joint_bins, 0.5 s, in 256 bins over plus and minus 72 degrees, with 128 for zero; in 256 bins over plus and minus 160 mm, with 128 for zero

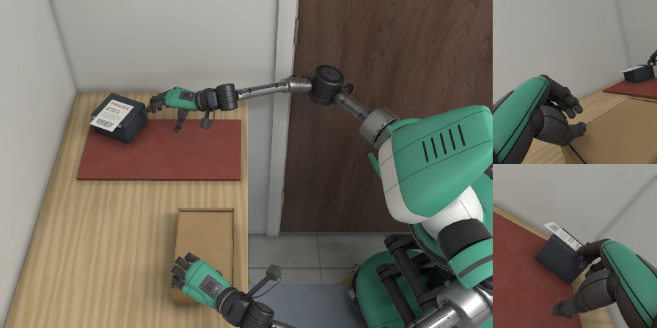R joints 139 66 -96 82 44 -59 56, 783 -505 901, 42 -26 -87, 74 -45 50, 77, tips 19 4 127, 22 105 124, 4 86 125, -13 75 122, -25 59 107. L joints 108 20 -39 57 101 -53 -21, 813 25 947, 17 -72 -67, -61 45 -65, 13, tips 15 -33 125, 21 -61 125, 4 -60 126, -13 -61 122, -28 -63 109. Torso joints 23. Base. Camera 885 689 2024, -19 -64 -75, -96 28 0

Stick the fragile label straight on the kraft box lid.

128 128 128 128 127 129 129 247 127 129 128 128 122 128 128 125 128 128 128 127 129 129 128 128 128 128 128 128 128 128 34 128 128 128 128 128 128 128 128 128 128 128 128 128 128 128 128 128 128 128
